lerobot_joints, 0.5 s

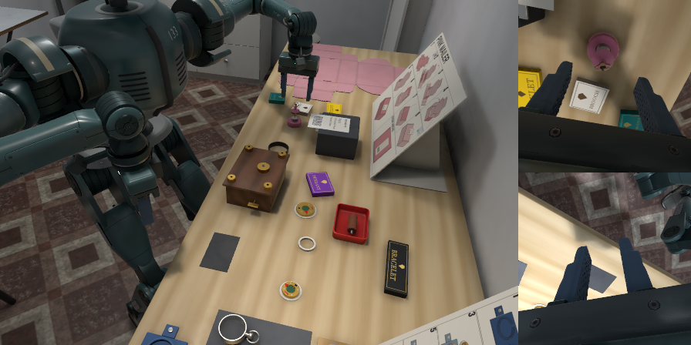R joints 90 62 -81 134 -83 97 2, 321 -215 133, 0 0 -100, -94 33 0, 31. L joints 89 111 -87 138 -88 90 -41, 235 406 102, 1 -1 -100, -92 -39 0, 66. Torso joints 326. Base. Camera 804 -472 646, -48 60 -63, 77 64 2
{"right_j1.pos": 89.8, "right_j2.pos": 61.8, "right_j3.pos": -80.6, "right_j4.pos": 134.1, "right_j5.pos": -83.4, "right_j6.pos": 96.7, "right_j7.pos": 2.1, "right_grip.pos": 28, "left_j1.pos": 88.8, "left_j2.pos": 111.1, "left_j3.pos": -86.8, "left_j4.pos": 137.7, "left_j5.pos": -87.6, "left_j6.pos": 90.4, "left_j7.pos": -40.7, "left_grip.pos": 60, "t1.pos": 326.1, "forward.pos": 0.0, "left.pos": 0.0, "turn_left.pos": 0.0}

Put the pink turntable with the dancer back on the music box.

{"right_j1.pos": 89.8, "right_j2.pos": 61.8, "right_j3.pos": -80.6, "right_j4.pos": 134.1, "right_j5.pos": -83.4, "right_j6.pos": 96.7, "right_j7.pos": 2.1, "right_grip.pos": 28, "left_j1.pos": 86.3, "left_j2.pos": 110.8, "left_j3.pos": -90.4, "left_j4.pos": 137.6, "left_j5.pos": -91.4, "left_j6.pos": 85.8, "left_j7.pos": -40.9, "left_grip.pos": 60, "t1.pos": 326.1, "forward.pos": -0.1, "left.pos": 0.0, "turn_left.pos": 0.0}
